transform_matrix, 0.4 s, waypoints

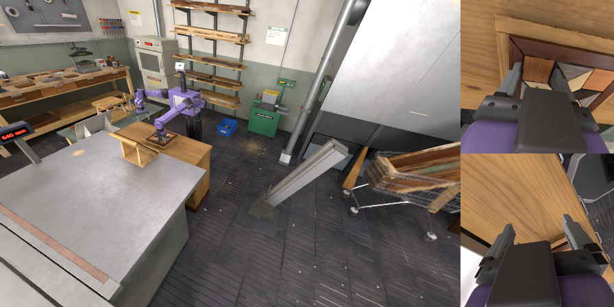R 435 -292 131, 0 0 -100, -88 47 0, 94. L 573 66 53, 0 0 -100, 0 -100 0, 60. Base. Camera 1637 1173 1115, -73 -24 -64, -39 92 10
right matrix: -0.472 -0.882 0.000 0.435 -0.882 0.472 0.000 -0.292 0.000 0.000 -1.000 0.131; gripper: 0.094
left matrix: 1.000 -0.001 0.001 0.573 -0.001 -1.000 0.003 0.066 0.001 -0.003 -1.000 0.053; gripper: 0.060
base: 0.000 0.000 0.000

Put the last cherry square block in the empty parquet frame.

right matrix: -0.472 -0.881 0.000 0.435 -0.881 0.472 0.000 -0.292 0.000 0.000 -1.000 0.131
left matrix: 1.000 -0.001 0.001 0.572 -0.001 -1.000 0.003 0.067 0.001 -0.003 -1.000 0.063; gripper: 0.059
